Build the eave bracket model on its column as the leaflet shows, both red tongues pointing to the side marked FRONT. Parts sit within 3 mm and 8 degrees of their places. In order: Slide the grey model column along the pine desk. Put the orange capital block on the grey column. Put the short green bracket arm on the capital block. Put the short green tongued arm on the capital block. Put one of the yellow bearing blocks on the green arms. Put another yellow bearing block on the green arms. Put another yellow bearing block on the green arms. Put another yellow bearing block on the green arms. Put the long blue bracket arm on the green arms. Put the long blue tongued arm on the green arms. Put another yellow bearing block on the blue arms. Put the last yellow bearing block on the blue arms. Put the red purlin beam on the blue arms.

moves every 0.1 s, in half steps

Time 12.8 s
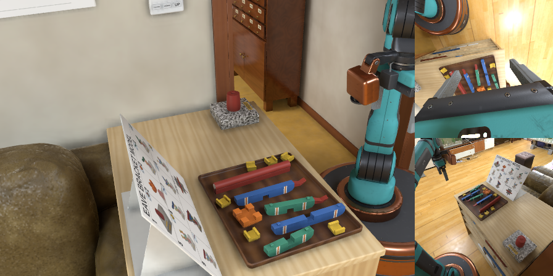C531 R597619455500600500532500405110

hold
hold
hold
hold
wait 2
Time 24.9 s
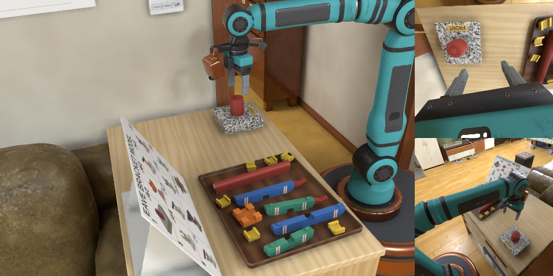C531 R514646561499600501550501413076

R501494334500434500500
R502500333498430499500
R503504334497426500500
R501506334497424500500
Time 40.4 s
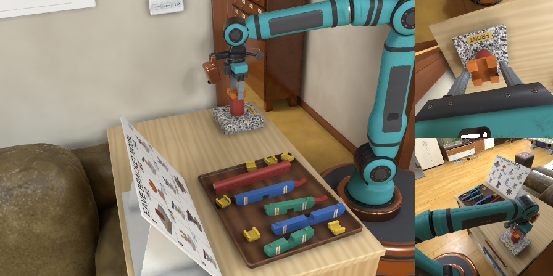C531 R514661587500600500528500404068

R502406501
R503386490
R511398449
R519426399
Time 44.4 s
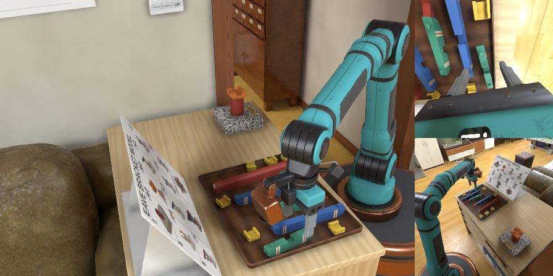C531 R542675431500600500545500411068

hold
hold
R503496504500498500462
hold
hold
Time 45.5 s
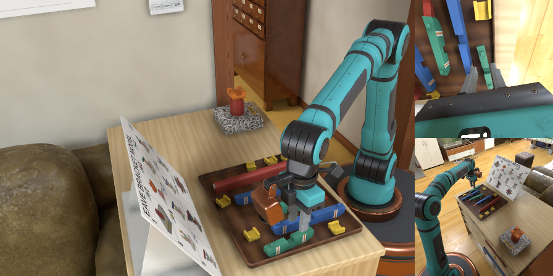C531 R542675431500600500546500411030

R500542500
R500542500
R502540501
R501530503
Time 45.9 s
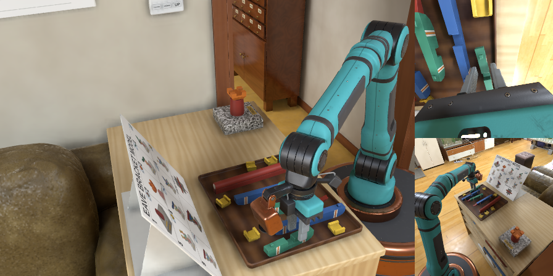C531 R541683431500600500546500411030

R501520503
R501510503
hold
hold
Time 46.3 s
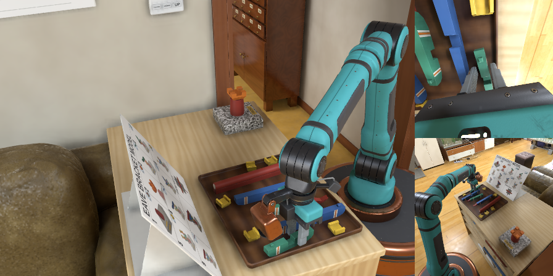C531 R541686431500600500546500411030

hold
R501498503497500501479
hold
hold
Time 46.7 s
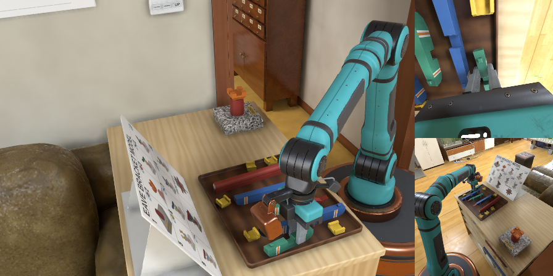C531 R541686431500600499546500411017

R501496503500500500500
R502492501
R502472501
R500444504
R499412515500504500500
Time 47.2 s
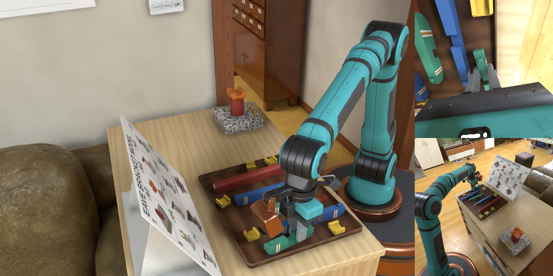C531 R541683431500600500546500411017

R496390534500508500500
R490384567500520500500
R484390599500532500500
R481408628500544500500
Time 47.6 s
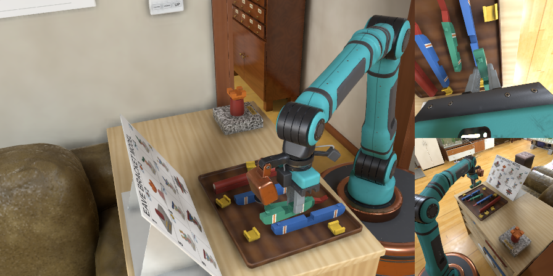C531 R540665440500600499537499407017

R479424643500550500500
R476440650502556501500
R474450654502558500500
R474458658502562500500
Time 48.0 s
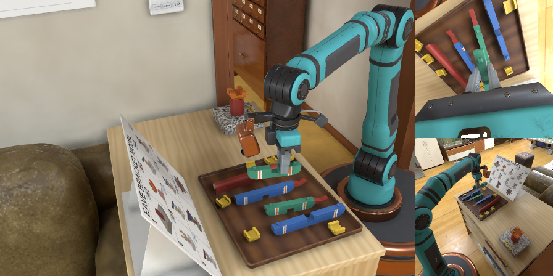C531 R536654463500600499507499400017

R474464661502564500500
R474468662502566500500
R474472662502568500500
R475478663502568500500
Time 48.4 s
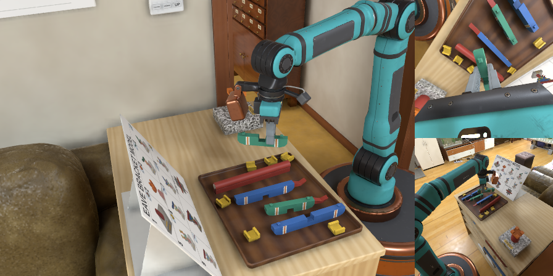C531 R531649490500600499470499405017

R474480663502568499500
R474484663503568501500
R473486663503566501500
R474490663503564501500
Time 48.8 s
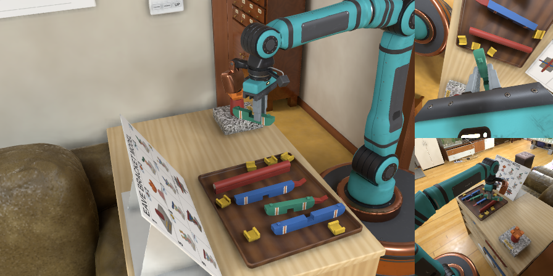C531 R527646513500600499440499420017

R473492664501562502500
R474494663501560501500
R474496663502558501500
R475500663503552499500
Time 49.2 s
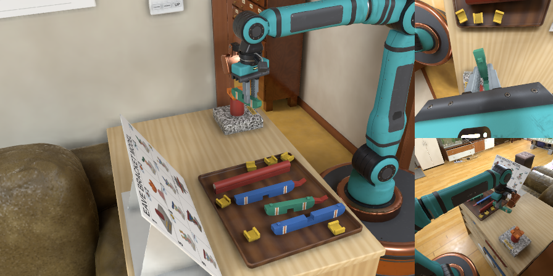C531 R522645543500600498413499450017

R474502661503546499500
R475506650503534499500
R478508636502522501500
R483512612
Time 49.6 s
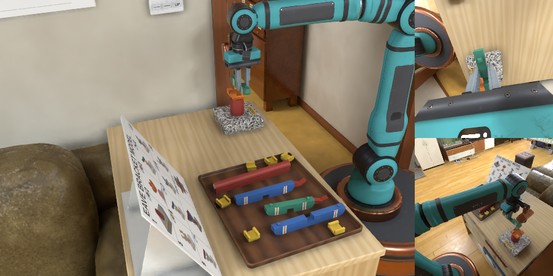C531 R518646568500600498405500470017

R486514592
R490516564
R494516542
R498510522
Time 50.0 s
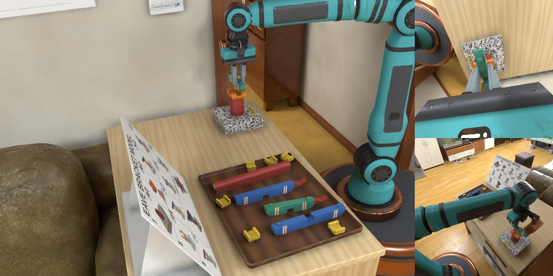C531 R516648580500600499404500472017

R499504510502500501500
hold
hold
hold
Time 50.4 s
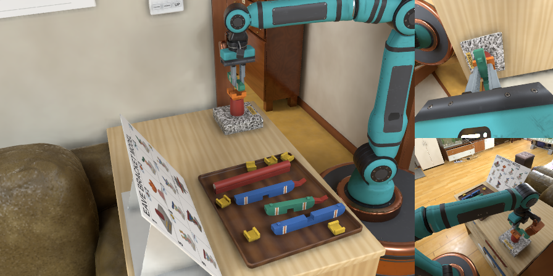C531 R515649582500600500404500472017

hold
hold
hold
R503498497
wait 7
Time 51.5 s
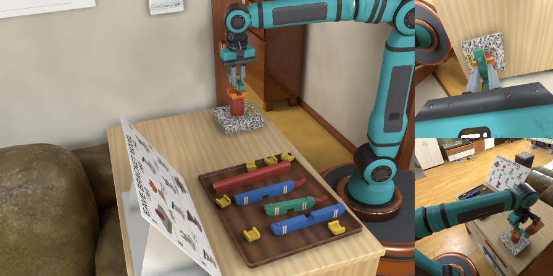C531 R515649582500600500404500472017

R505506497
R505514497500502500500
R505518497
R504518499
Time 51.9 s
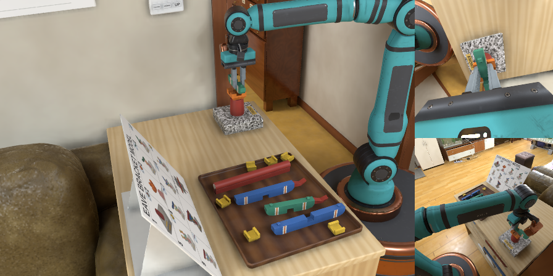C531 R516652581500600500404500473017

R502516499
R502514499
R502512501
R502510501
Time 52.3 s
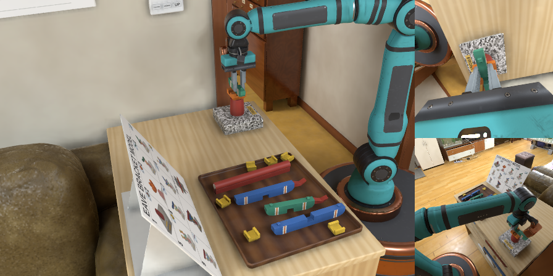C531 R516655581500600500404500473017

R502508501
hold
R502502499
hold
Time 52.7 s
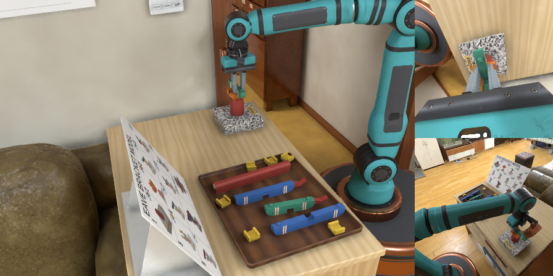C531 R516656581500600500404500473017

hold
hold
R502498501500500500513
hold
hold
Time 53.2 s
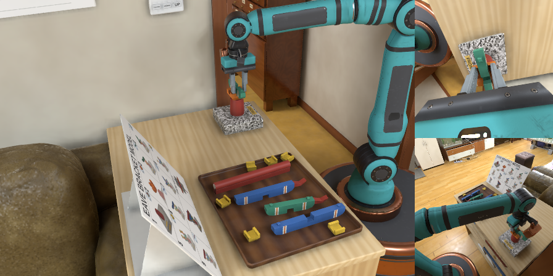C531 R516656581500600500404500473030

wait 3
R502472499
R504446495
R508424473500498500500
R512422443500492500500
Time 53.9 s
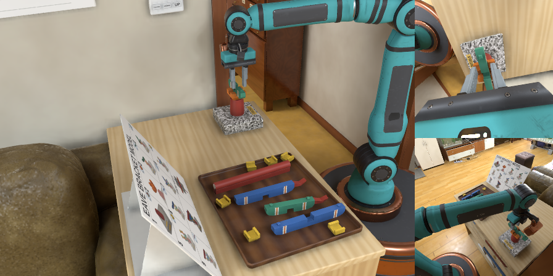C531 R516649580500600500404500473030

R518438401500480500500
R524460369500466500500
R529480347500454500500
R530492338500446500500
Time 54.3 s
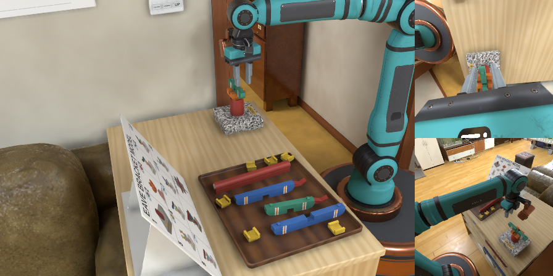C531 R518642565500600500408500461030

R530500335498440499500
R529504335498438499500
R530508336498434499500
R530512335497432500500
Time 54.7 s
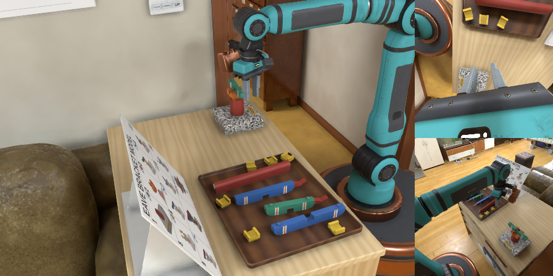C531 R524642534500600501429501429030

R530516337497430500500
R529520337497430500500
R530526339497430499500
R529530340497432499500
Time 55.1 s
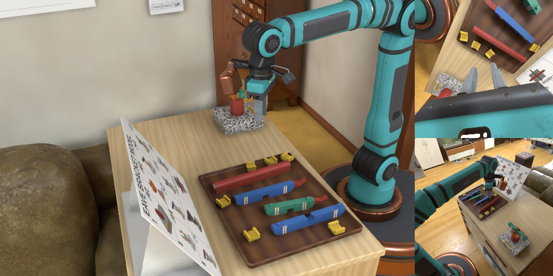C531 R528645507500600501463501407030

R529538342497434499500
R528544344498436501500
R528556348498442500500
R526566355498448500500
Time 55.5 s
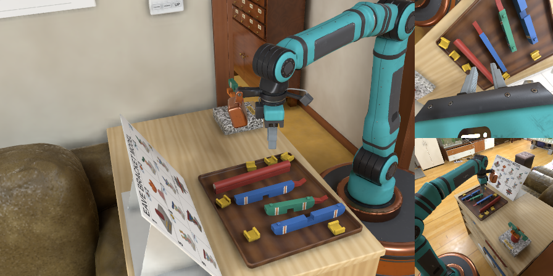C531 R533652481500600501499501400030

R523576372498458500500
R519582395498470500500
R513582425498482500500
R510576453
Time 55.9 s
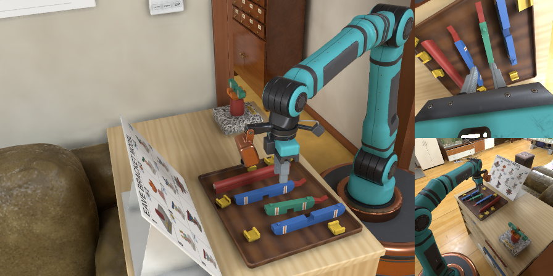C531 R536665462500600501519501402030

R505562474
R504544491
R503522496
R502510500
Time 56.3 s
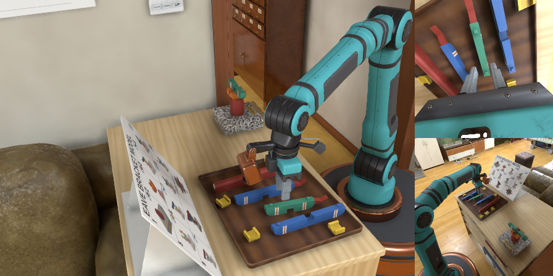C531 R537674459500600500520501402030

hold
hold
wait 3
R501496504
R501496506
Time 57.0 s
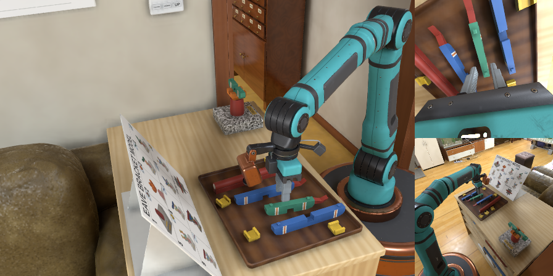C531 R537675459500600500520500402030

hold
hold
hold
R500510502
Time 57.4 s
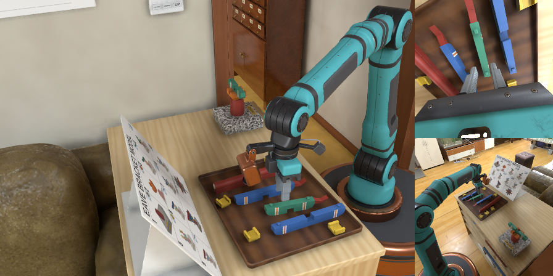C531 R537675459500600500520500402030

R500524502
R500540502
R500544502
R499542504
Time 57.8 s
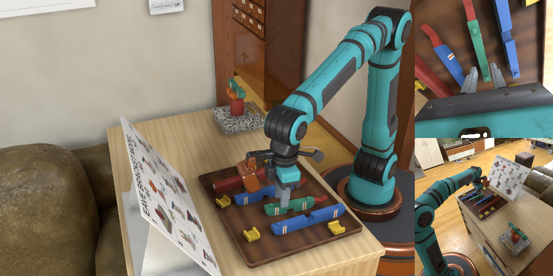C531 R536681459500600500520500402030

R501536504
R502526502498500500500
R502516502
hold
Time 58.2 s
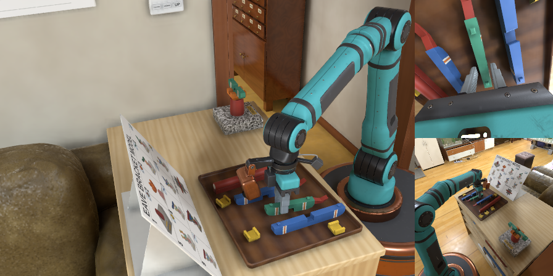C531 R536686459500600500520500402030

hold
hold
R502498502500500500479
hold
hold
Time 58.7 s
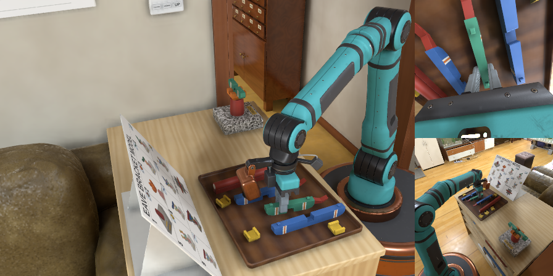C531 R536686459500600500520500402018

hold
R500494502
R500472502
R502446502
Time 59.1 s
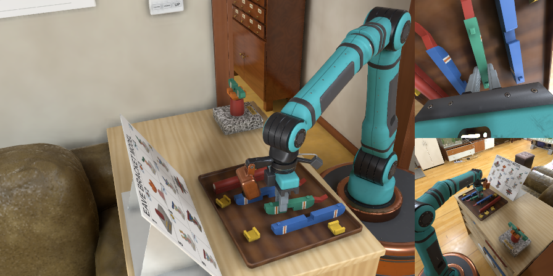C531 R536684459500600500520500402017

R500410510
R498388520
R490374547
R487374575500498500500
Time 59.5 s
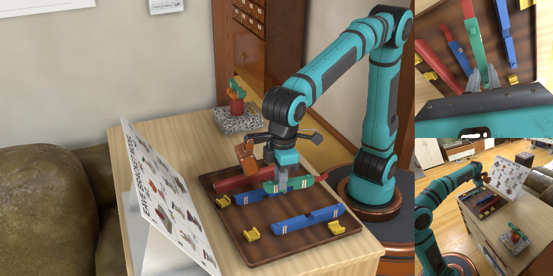C531 R536669462500600500520500402017

R481386604
R477402622
R471418635502498500500
R469430643502496500500
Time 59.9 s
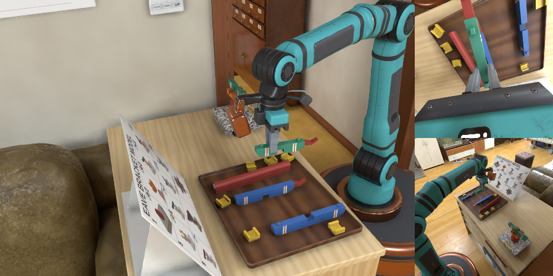C531 R531650483500600499521499402017

R470442649
R470452653502496500500
R468460655
R468466655502496500500
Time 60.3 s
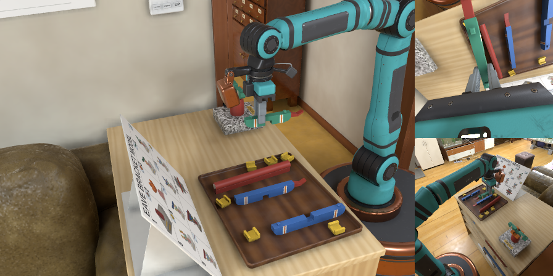C531 R526643508500600499523499403017

R467474657
R467480659502496500500
R466484659
R466488658502496500500
